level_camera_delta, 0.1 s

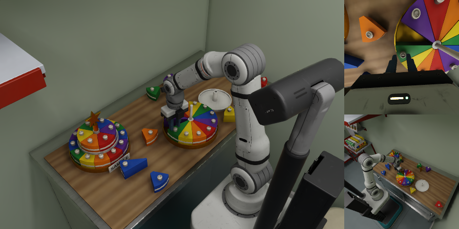R 11 935 938, 0 100 1, 80 0 60, 26. Base. Camera 1941, 0 68 73, 100 0 0

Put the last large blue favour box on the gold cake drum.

R476494479500499500509 B500500500
